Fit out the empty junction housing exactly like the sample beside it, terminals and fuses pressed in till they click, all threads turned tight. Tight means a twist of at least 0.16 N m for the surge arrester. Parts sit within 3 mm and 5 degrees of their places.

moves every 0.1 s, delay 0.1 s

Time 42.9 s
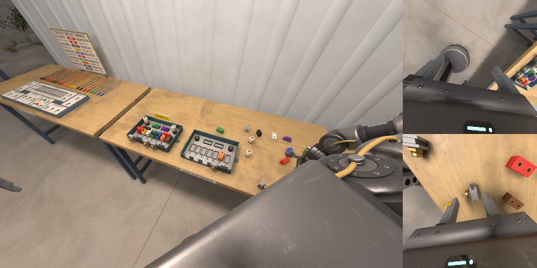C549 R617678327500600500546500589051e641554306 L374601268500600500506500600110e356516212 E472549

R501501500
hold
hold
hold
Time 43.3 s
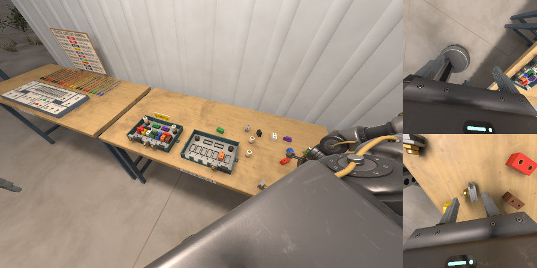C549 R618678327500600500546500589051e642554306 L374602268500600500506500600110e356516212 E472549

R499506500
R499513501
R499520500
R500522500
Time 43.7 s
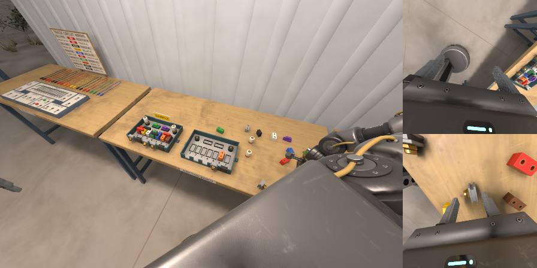C549 R618681327500600500546500589051e640557309 L374602268500600500506500600110e356516212 E472549

R500521500
R500517501500499500500
R500510500
hold
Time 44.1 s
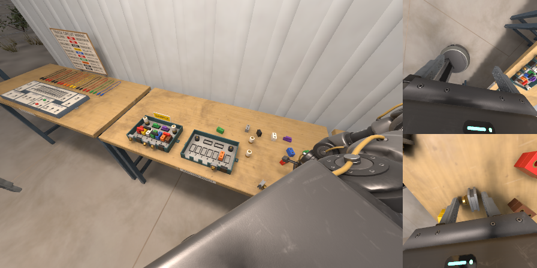C549 R618689327500600500546500589051e637562313 L374602268500600500506500600110e356516212 E472549

hold
R500499500500500500460
R500500500500500500460
R500500500500500500460
R500500500500500500460
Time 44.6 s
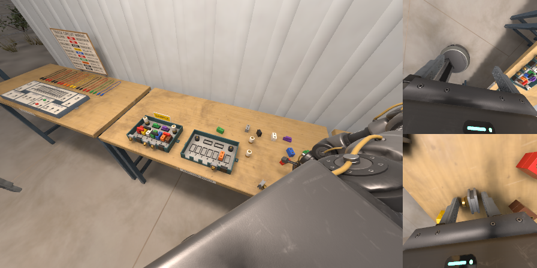C549 R618690327500600500545500589042e637562314 L374602268500600500506500600110e356516212 E472549

R500499500500500500466
hold
R500498499
R500489499
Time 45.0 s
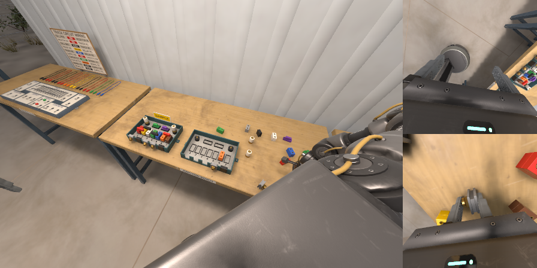C549 R618689327500600500545500589031e638561313 L374602268500600500506500600110e356516212 E472549

R499477500
R494463501
R486455503
R469466506
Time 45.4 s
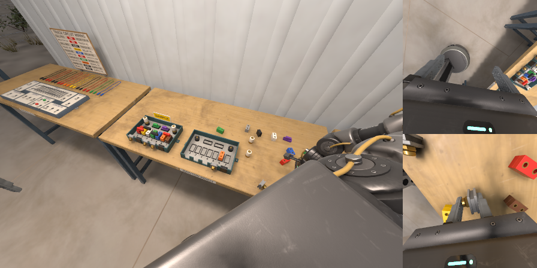C549 R615677327500600500545500589031e641554307 L374602268500600500506500600110e356516212 E472549

R452482510500499500500
R440495514500498500500
R439499515
R438501515500498500500e473527541
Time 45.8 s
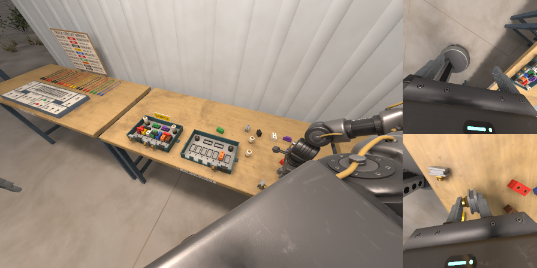C549 R595672331500600500544500590031e637559315 L374602268500600500506500600110e356516212 E472549

R440500513500498500500e467525543
R439499513500498500500
R440500512500498500500
R439500513500498500500
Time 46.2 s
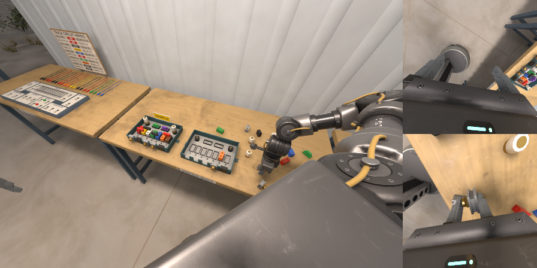C548 R571672337500600500542500591031e623569332 L374602268500600500506500600110e356516212 E472549

R439500514500498500500
R440500514
R439500513500498500500
R440499513
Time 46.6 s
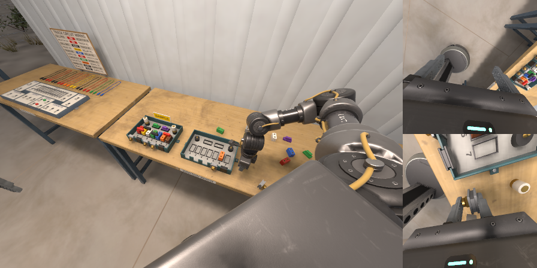C549 R547673342500600500539500592031e602577346 L374602268500600500506500600110e356516212 E472549

R440499512500498500500
R440499513e440507521
R440500513500498500500e439503518
R441500513e439495516
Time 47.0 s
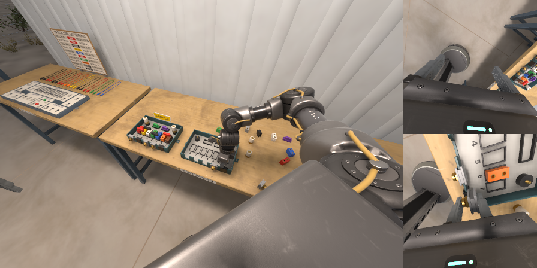C549 R523673347500600500537500593031e578580354 L374602268500600500506500600110e356516212 E472549

R444501512e442495512
R457504509501499500500e456499506
R473507506e473505501
R487507503e486504500
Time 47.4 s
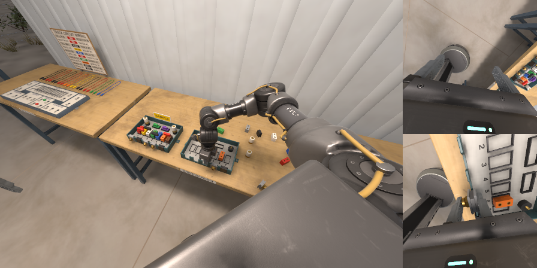C549 R506674350501600500536499593031e560580357 L374602268500600500506500600110e356517212 E472549

R495504502
hold
hold
R499500499
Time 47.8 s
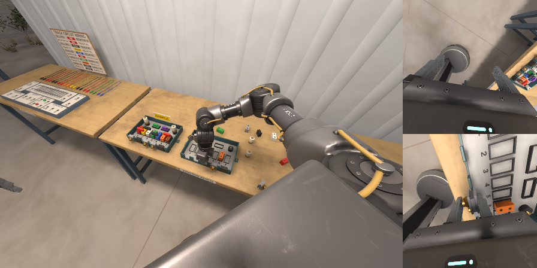C549 R504675351500600501536499593031e558580357 L374602268500600500506500600110e356516212 E472549

hold
hold
R501502500
R501504500
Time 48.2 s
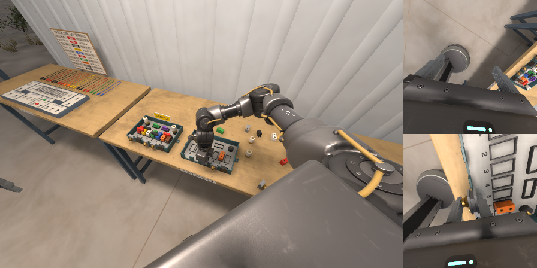C549 R504675351500600501536499593031e558580357 L374602268500600500506500600110e356516212 E472549

R501507500
R500507500
R500509500
R500510500
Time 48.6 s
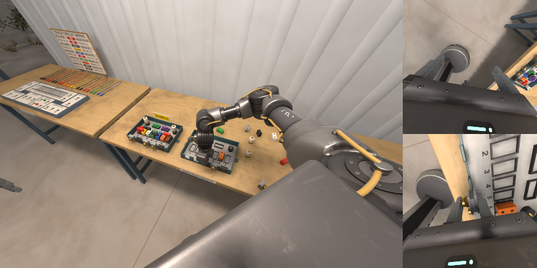C549 R504678351500600501536499593031e558582357 L374602268500600500506500600110e356516212 E472549

R500508499
hold
hold
hold
R500507500
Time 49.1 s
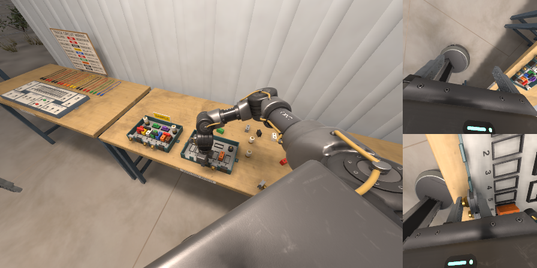C549 R504681350500600501536499593031e557583356 L374602268500600500506500600110e356516212 E472549

R500514500
R500517500
R500514500
R500508500
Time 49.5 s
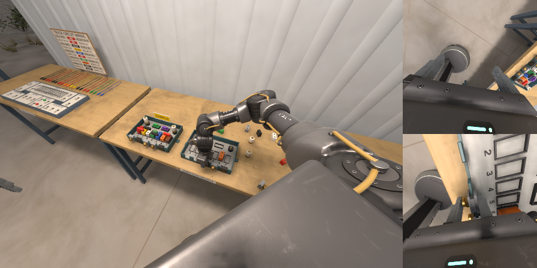C549 R504685351500600500536499593031e557587355 L374602268500600500506500600110e356516212 E472549

hold
hold
hold
hold
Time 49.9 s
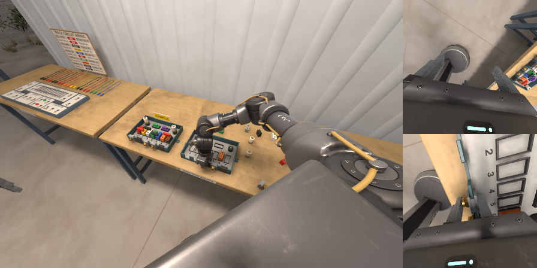C549 R504686351500600501536499593031e557587355 L374602268500600500506500600110e356516212 E472549

R500502499499500500511
hold
hold
R500500500
R500494500
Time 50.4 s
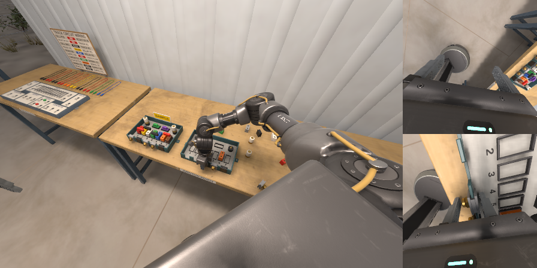C549 R504687350500600500536500593042e557587355 L374602268500600500506500600110e356516212 E472549

R501483500
R507474497500497501500
R519469493500492500500
R533475487500486500509
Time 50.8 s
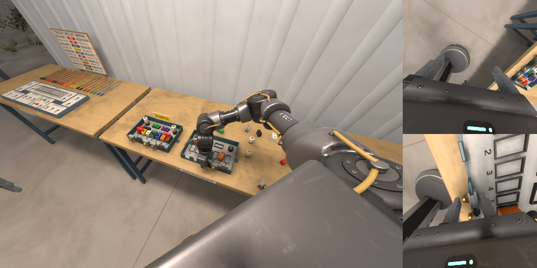C549 R506680350500600500533500594042e561582356 L374602268500600500506500600110e356516212 E472549

R542486484500482500500e538486499
R548497481500480500500e543491495
R549500481500480500500
R549500481500480500500
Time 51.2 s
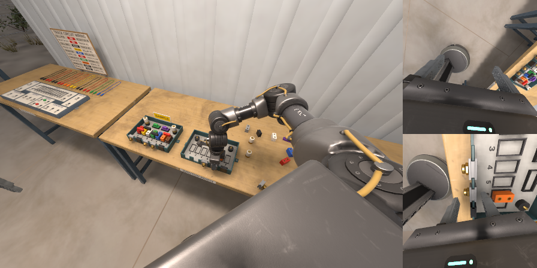C549 R522675344500600501510500600051e578579355 L374602268500600500506500600110e356516212 E472549

R548500481500480500500
R548500480499479500500
R549500480499479499500
R548500481500480499500
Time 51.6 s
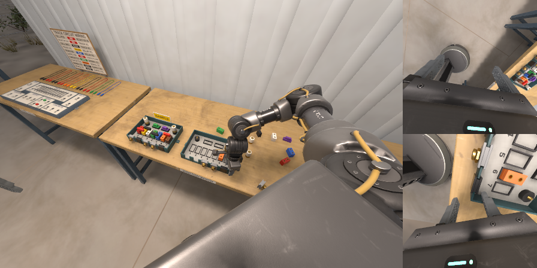C549 R541675336499600500482500598051e596577349 L374602268500600500506500600110e356517212 E472549

R549501481500480500500
R548500481500480500500
R549500480500479500500
R548500480500479500500
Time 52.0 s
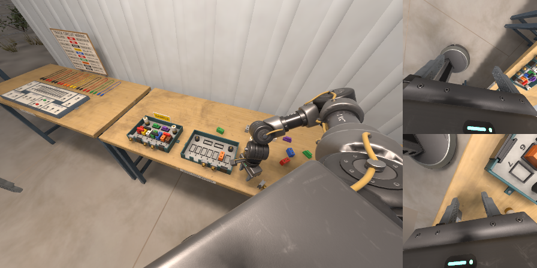C549 R560675329500600500456500590051e615573338 L374602268500600500506500600110e356517212 E472549

R547501482500480500500
R539504485500483500500
R527508489500488500500
R516510494500492500500
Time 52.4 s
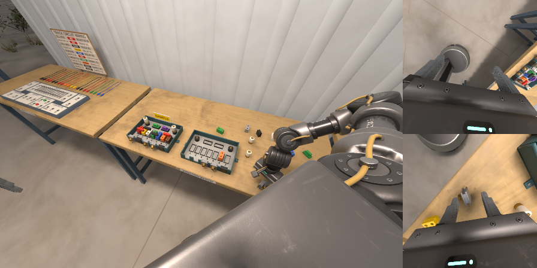C548 R577676323500600500435500576051e628569326 L374602268500600500506500600110e356517212 E472549

R507507498
R503503499
hold
hold
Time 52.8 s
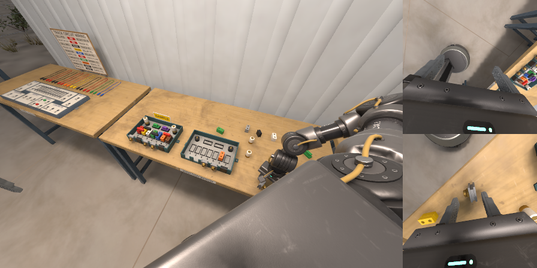C549 R580679321500600500431500572051e629568324 L374602268500600500506500600110e356516212 E472549

hold
hold
R500507500
R500514501
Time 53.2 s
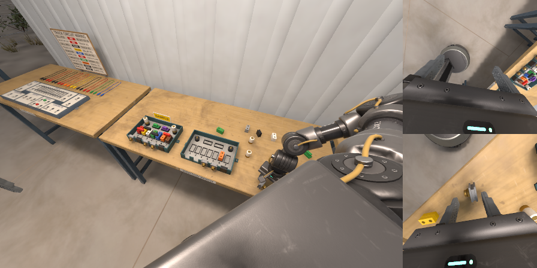C549 R580679321500600500431500572051e629569325 L374602268500600500506500600110e356516212 E472549

R500519500
R500521500500501500500
R501521500e491510508
R500517500
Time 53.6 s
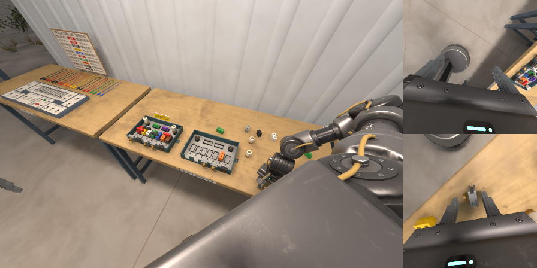C549 R581687321500600500432500573051e626573327 L374602268500600500506500600110e356517212 E472549

R500510501
R500504499
hold
R500499500500500500460
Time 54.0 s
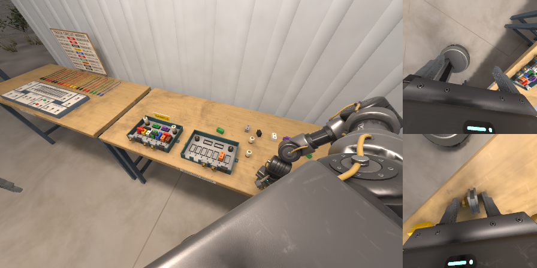C549 R581690321500600500432500573051e625574328 L374602268500600500506500600110e356516212 E472549

R500500500500500500460
R500500500500500500460
R500500500500500500460
R500500500500500500468
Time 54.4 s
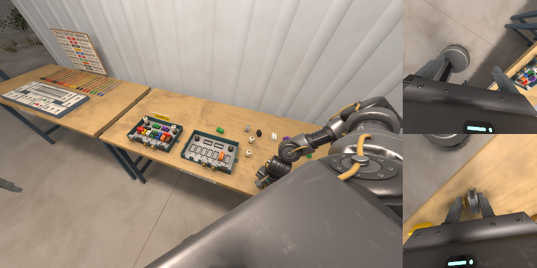C549 R581690321500600500432500573032e624574328 L374602268500600500506500600110e356516212 E472549

hold
R500498500
R500489500
R499478500
R496465501500501500500
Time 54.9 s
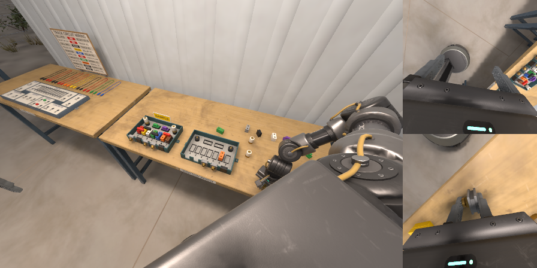C549 R581688321500600500432500573031e626572327 L374602268500600500506500600110e356516212 E472549

R490457503500503500500
R474465510500508500500
R458480516500513500500
R447493522500516499500
